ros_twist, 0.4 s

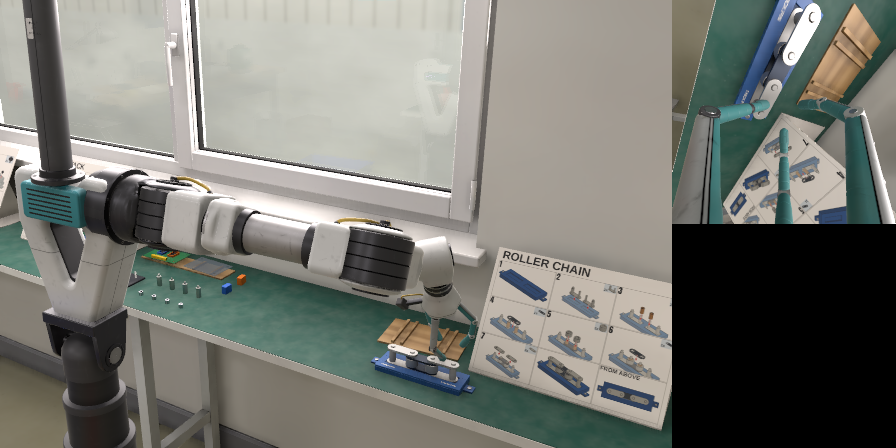R 498 -588 85, 43 -3 -90, 90 -7 43, 50, tips 0 -32 200, 27 16 199, -27 16 199. Base. Camera -847 -948 893, 84 41 -35, 44 -90 1

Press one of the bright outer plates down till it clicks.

twist: {linear: {x: 0.003, y: 0.002, z: -0.003}, angular: {x: 0.00, y: -0.08, z: 0.00}}
gripper: {position: 0.051}
thumb: {thumb_x: 0.000, thumb_y: 0.000, thumb_z: 0.000}
index: {index_x: 0.000, index_y: 0.000, index_z: 0.000}
middle: {middle_x: 0.000, middle_y: 0.000, middle_z: 0.000}
cmd_vel: {linear: {x: 0.000, y: 0.000}, angular: {z: 0.000}}
